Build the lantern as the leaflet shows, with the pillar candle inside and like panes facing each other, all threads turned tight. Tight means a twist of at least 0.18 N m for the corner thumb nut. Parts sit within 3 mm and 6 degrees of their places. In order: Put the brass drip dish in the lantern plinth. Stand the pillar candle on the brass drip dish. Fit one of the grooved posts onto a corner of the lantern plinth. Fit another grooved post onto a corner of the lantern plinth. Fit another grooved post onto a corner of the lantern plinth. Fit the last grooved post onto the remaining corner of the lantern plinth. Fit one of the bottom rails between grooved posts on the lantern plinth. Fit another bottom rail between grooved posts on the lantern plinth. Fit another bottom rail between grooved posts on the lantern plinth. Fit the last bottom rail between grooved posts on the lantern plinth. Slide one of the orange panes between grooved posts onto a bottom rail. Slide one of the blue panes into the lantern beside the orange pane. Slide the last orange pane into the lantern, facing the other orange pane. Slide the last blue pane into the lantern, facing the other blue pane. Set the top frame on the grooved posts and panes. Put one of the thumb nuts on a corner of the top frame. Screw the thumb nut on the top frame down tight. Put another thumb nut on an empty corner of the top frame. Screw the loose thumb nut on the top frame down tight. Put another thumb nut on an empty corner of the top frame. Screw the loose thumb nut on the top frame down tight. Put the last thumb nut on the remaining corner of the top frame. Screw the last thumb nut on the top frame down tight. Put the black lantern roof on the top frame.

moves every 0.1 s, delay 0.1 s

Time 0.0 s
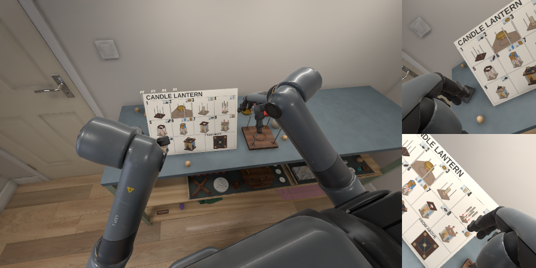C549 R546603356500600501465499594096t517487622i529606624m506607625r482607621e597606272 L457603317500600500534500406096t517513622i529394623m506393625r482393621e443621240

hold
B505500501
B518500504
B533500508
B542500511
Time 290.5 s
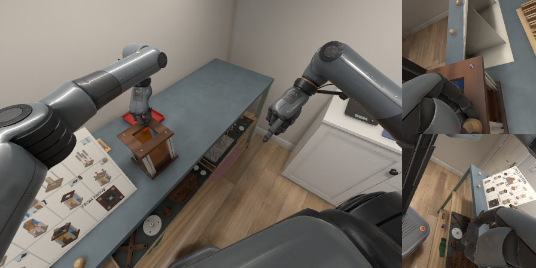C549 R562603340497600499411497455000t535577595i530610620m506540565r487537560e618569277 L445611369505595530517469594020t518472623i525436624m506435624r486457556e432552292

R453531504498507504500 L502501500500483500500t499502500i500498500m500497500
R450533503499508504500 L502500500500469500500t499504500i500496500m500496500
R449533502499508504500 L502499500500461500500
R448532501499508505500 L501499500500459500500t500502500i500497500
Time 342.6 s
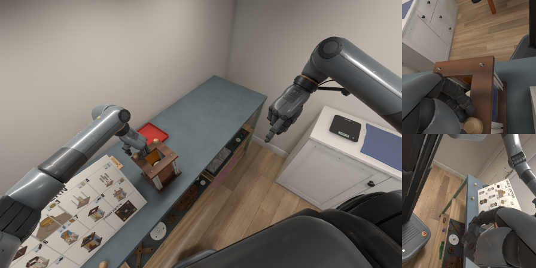C549 R565599339504600500414503450000t535577594i530610621m506540565r487537560e619563277 L428650348469595497405469493031t517477623i526429625m506430625r487460566e405588267

L499500502500443500500
L499500502500443500500
L498500502500443500500
L498500502501443500500
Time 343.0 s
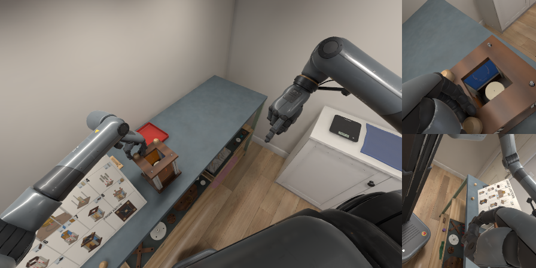C549 R565599339504600500414503450000t535577594i530610621m506540565r487537560e619563277 L428650348485595472453469418031t517477623i526429625m506430625r487460566e402596256

L498500501501442501500
L498500501500443501500
L498500500500443500500
L498501499500443500500
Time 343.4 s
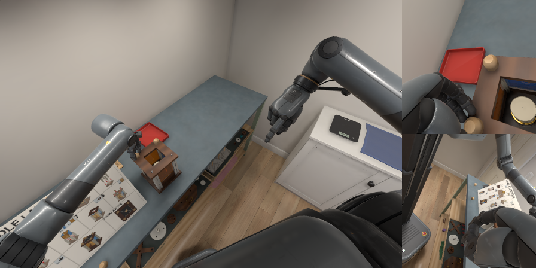C549 R565599339504600500414503450000t535577594i530610621m506540565r487537560e619563277 L428650349508595470523469408031t517477623i526429625m506430625r487460566e406602254

L498501499499443501500
L499500498499447501500e524507510
L500500498499467501500
hold
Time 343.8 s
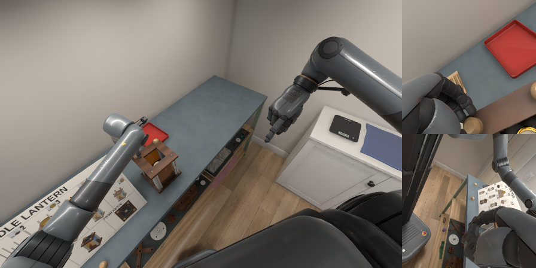C549 R565599339504600500414503450000t535577594i530610621m506540565r487537560e619563276 L428651349528595486584469455031t517477623i526429625m506430625r487460566e417608255

L500500500
hold
L500500500500500500500t500498500i500503500m500503500
L500500500500501500500t500492500i499508500m500505500
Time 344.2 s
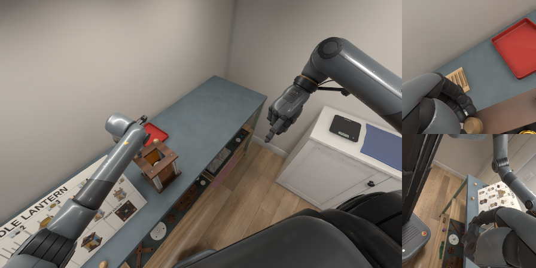C549 R565599339504600500414503450000t535577594i530610621m506540565r487537560e619563277 L428651349528595486584469456030t517477623i526430625m506430625r487460566e418608256

L500500500500502500500t500490500i500505500m500505500
L500500500500504500500t500496500i500505500m500505500
L501501500500510500500t500496500i500500499m500505500
L501501500500528500500t500498499i500503499m500502499
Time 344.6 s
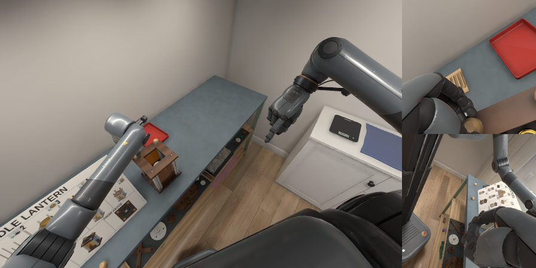C549 R565599339504600500414503450000t535577594i530610621m506540565r487537560e619563276 L428651349527595484582469452020t517471624i525435625m506434625r487460566e417607256

L503501501500547500500t501494498i500504499m500503498r500500498
L503501501500556500500t501492497i500505499r500500497
L503501500500557500500t501491497i500505499m500504498
L503501499500557500500r500500497
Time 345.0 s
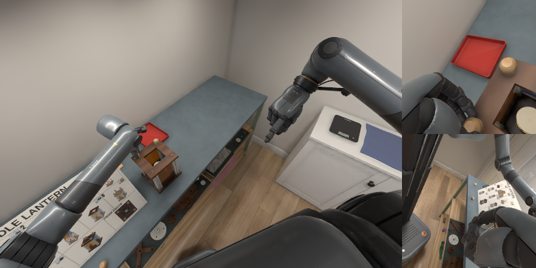C549 R565599339504600500414503450000t535577594i530610621m506540565r487537560e620563277 L428651349510595470531469410018t517470623i525435624m506435624r487460564e410604254

L503501498500557499500t500491498r500500497
L503501498500557499500m500505498
L502501497500558500500r500500497
L501501497500558500500
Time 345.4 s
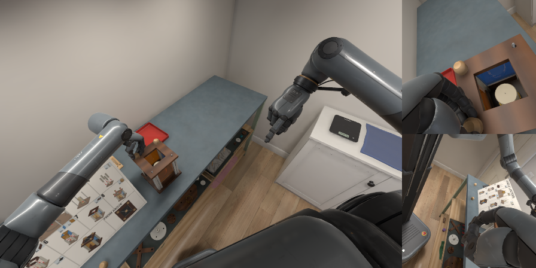C549 R565599339504600500414503450000t535577594i530610621m506540565r487537560e619563276 L429651349484595474451469418018t517470623i525436624m506435624r487460561e403598256

L501501496499557500500
L500501496499557500500r500499498
L499501496499557499500
L499501497500557499500
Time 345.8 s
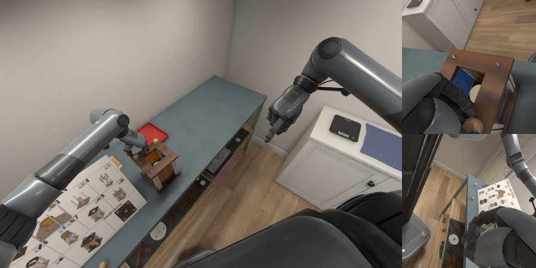C549 R565599339504600500414503450000t535577594i530610621m506540565r487537560e619563276 L428651348469595499405469496018t516470623i525436624m506435624r487459558e403589265

L498501497500557500500m500505499r500499499
L498501498500558500500
L497501498499558500500
L497501499500557501500r500499499
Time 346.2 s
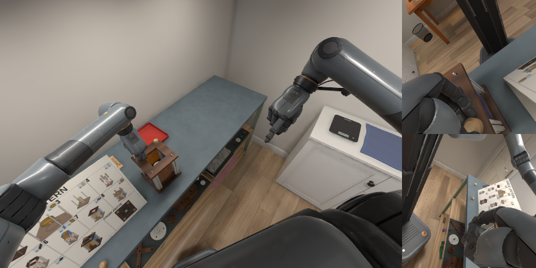C549 R565599339504600500414503450000t535577594i530610621m506540565r487537560e619563277 L428651348480595523436469570018t517470623i525436624m506435625r487458557e408583273

L497501500500557501500
L496501501500557500500
L497501502500553500500
L498501502500533501500
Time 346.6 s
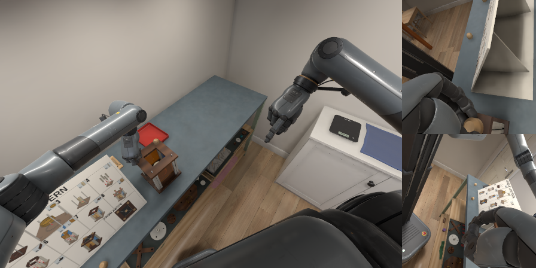C549 R565599339504600500414503450000t535577594i530610621m506540565r487537560e619563277 L427651348501595531501469595018t517470623i525436624m506435625r486457557e409581275

hold
hold
L500501501501500500500
hold
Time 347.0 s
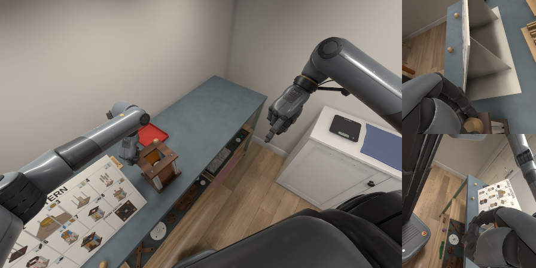C549 R565599339504600500414503450000t535577594i530610621m506540565r487537560e619563277 L427651348507595530520470593018t517470623i525436624m506435625r486457557e408580275

hold
Lt500493498i500503499m500503498
L500501501500497501500t500498500i500501500m500501500
L500500501500495501500t500501500i500499500m500499500e500497501
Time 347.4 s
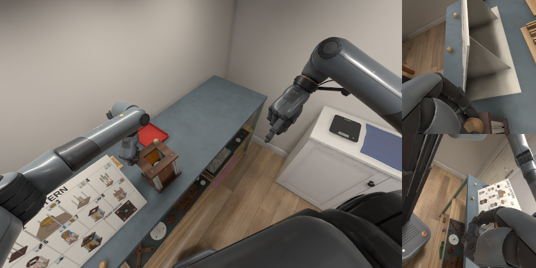C549 R565599339504600500414503450000t535577594i530610621m506540565r487537560e619563277 L427651348506595530519470593018t517470623i525436624m506435624r486457557e408580275

L500500501501490500500t500501500
L501500500501472500500t500502500i500498500m500498500
L502499500500453500500t500503500i500497500m500497500
L503499500500444500500t500504500i500495500m500496500
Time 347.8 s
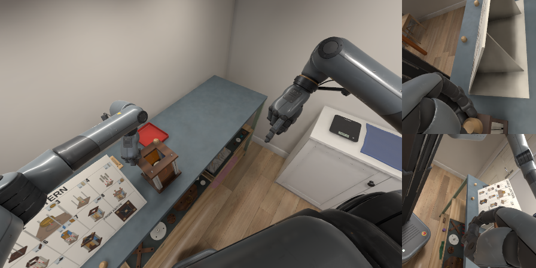C549 R565599339504600500414503450000t535577594i530610621m506540565r487537560e619563277 L427650348493595530480469593023t516472623i525433624m506433625r486457557e409581275

L503500500500443500500i500497500
L502500501500443500500t500503500i500498500m500498500r500501504e492508489
L501500501500443500500r500502506
L501499501501443500500r500503507
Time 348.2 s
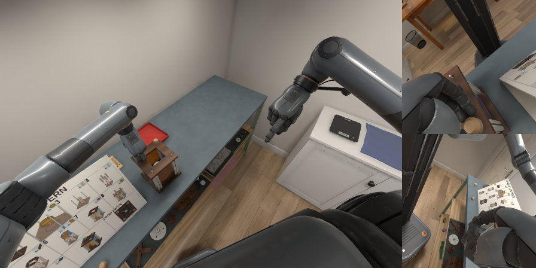C549 R565599339504600500414503450000t535577594i530610621m506540565r487537560e619563276 L428650348472595514416469544030t516476623i526430625m506430625r487459560e406585271

L501499502501443500500r500501505
L501500502500443500500r500500504
L500500503500443500500
L500500503501443500500r500500502
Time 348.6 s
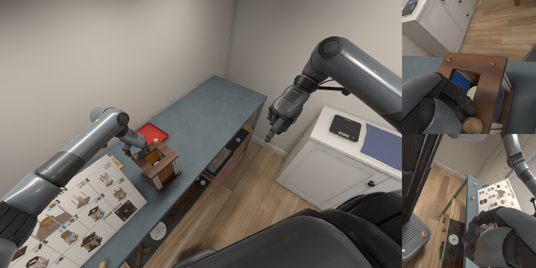C549 R565598339504600500414503450000t535577594i530610621m506540565r487537560e619563277 L428650348471595487412468463030t516476623i526430625m506430625r487460566e402591262

L499500502501443500500
L498500502501442500500
L498500502500443500500
L498500501500443500500
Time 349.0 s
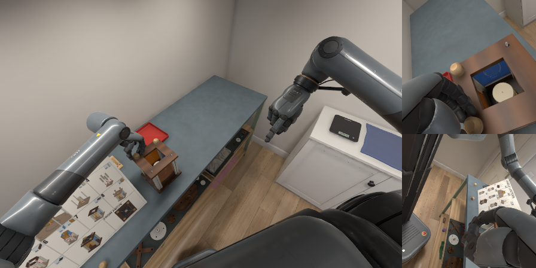C549 R565598339504600500414503450000t535577594i530610621m506540565r487537560e619563277 L428650349491595470472469409030t516476623i526430625m506430625r487460566e403598255

L498500500500443501500
L498500500500443501500
L498500500500443501500e520512503
L498500499499443501500
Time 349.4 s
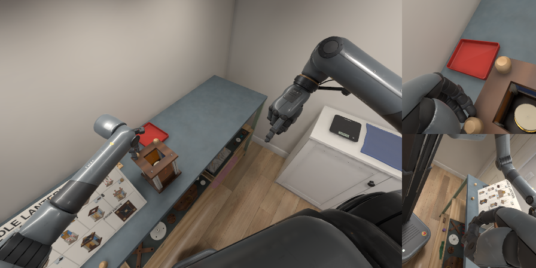C549 R565599339504600500414503450000t535577594i530610621m506540565r487537560e619563277 L428650349515595472543469415030t516476623i526430625m506430625r487460566e408603253

L499500498499447501500
L500501498500467501500
L500501499500488501500
hold
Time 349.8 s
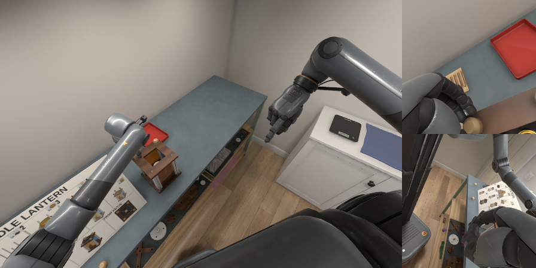C549 R565599339504600500414503450000t535577594i530610621m506540565r487537560e619563276 L428651349528595486584469456030t516476623i526430625m506430625r487460566e416607256

hold
hold
hold
hold
L500499500
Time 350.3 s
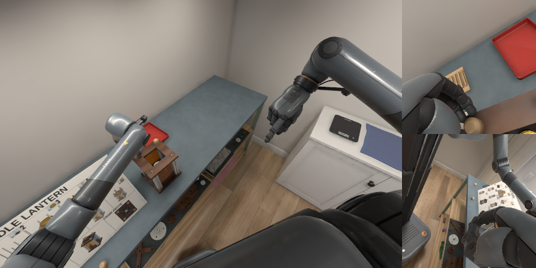C549 R565599339504600500414503450000t535577594i530610621m506540565r487537560e619563277 L428651349527595486585469456030t516476623i526430625m506430625r487460566e417607256

hold
hold
hold
L500501500500501500500t500495500i500504500m500505500
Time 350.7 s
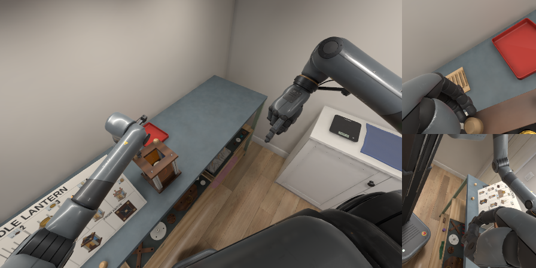C549 R565599339504600500414503450000t535577594i530610621m506540565r487537560e619563277 L428650349527595486584469456030t516476623i526430625m506430625r487460566e417607256

L500501500500503500500
L500501500500504500500i500504500m500505500
L500500500500509500500t500496500i500505500m500505500
L501500501500528500500m500505500
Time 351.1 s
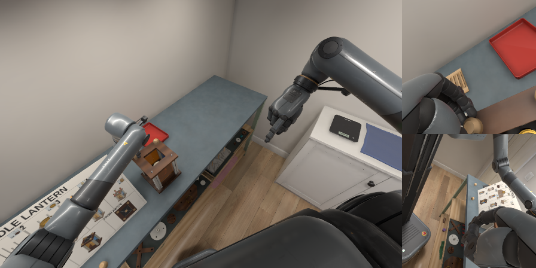C549 R565599339504600500414503450000t535577594i530610621m506540565r487537560e619563276 L428651349526595484582469452021t517472623i525434625m506434625r487460566e417607256

L502501501500548500500t500501500i500505500m500500499e476490493
L502501500500556500500t500497499i500501499m500502499
L503501499500557500500t501493498i500502499m500503498r500500498
L504501499500557499500t501489497i500504498m500505498r500500497
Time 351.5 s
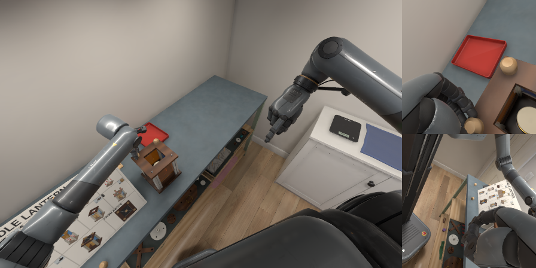C549 R565599339504600500414503450000t535577594i530610621m506540565r487537560e620563277 L428651349509595471531469410020t517472623i525435625m506436624r487460566e409603254

L503500498500557499500i500506499
L503500497500557499500r500500497
L503501497500557499500t500492498m500505498r500500497
L502501496499558500500t501492498
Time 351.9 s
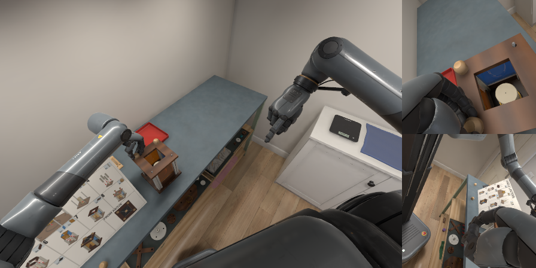C549 R565599339504600500414503450000t535577594i530610621m506540565r487537560e619563276 L428651348484595474451469418018t517470623i525435625m506436624r487460563e402596255

L501501495499558500500r500500497
L500501496499557500500
L499501496500557500500
L498501496500557499500r500499498
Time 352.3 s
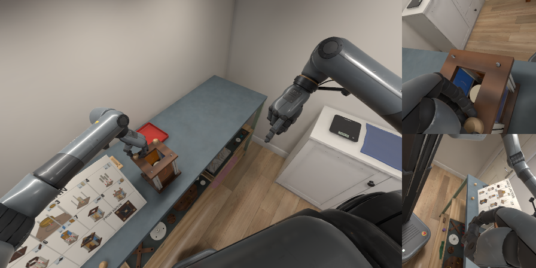C549 R565599339504600500414503450000t535577594i530610621m506540565r487537560e619563276 L428651348469595495406468485018t517470623i525435625m506437624r487460560e402589263

L498500496499557500500
L497500497499557501500
L496501498500557500500r500499498
L496501499500557500500
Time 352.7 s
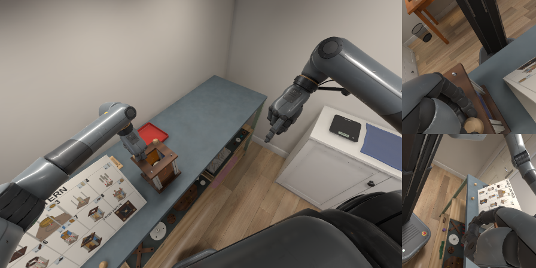C549 R565599339504600500414503450000t535577594i530610621m506540565r487537560e619563276 L427651348479595523436469570018t517470623i525435625m506437624r487459558e407583272

L495500500500557500500
L495500501500557500500
L496500502500553501500
L498500502500533501500
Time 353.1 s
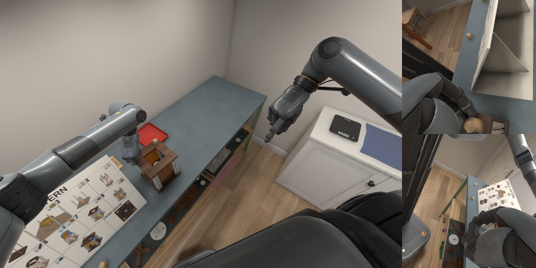C549 R565599339504600500414503450000t535577594i530610621m506540565r487537560e619563277 L427651348503595530510470595018t517470623i525435625m506437624r487458556e408580275

hold
L499500502501502500500
hold
hold
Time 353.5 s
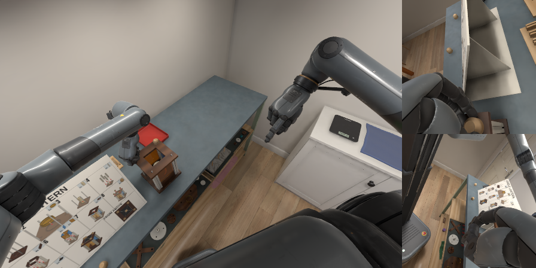C549 R565599339504600500414503450000t535577594i530610621m506540565r487537560e619563277 L427651348507595530521470593018t517470623i525435625m506437624r487458556e408579275

Lt501494499i500504499m500503499r500499500
L498500501500498500500t500498500i500501500m500501500r500499500
L498500501500495500500t500501500i500499500m500499500r500501500
L499500501501490500500t500501500i500498500m500498500r500501500
L500500501501471500500t501502500i500498500m500498500e501501500
